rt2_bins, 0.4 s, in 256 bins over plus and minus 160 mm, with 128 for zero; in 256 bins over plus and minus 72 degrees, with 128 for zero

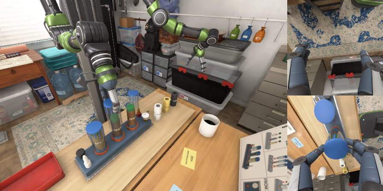R 641 -144 1076, 0 0 -100, -100 4 0, 47, tips 0 -31 144, 12 33 146, -12 33 146. L 442 593 970, 0 0 -100, -100 0 0, 126, tips 0 75 145, 12 -74 147, -12 -74 147. Base. Camera 1014 -248 1383, -68 44 -59, 55 84 -1

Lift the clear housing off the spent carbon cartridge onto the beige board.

0 117 136 183 128 128 128 190 128 128 128 128 128 128 128 128 128 128 128 128 128 128 128 0 128 128 128 128 128 128 128 128 128 128 128 128
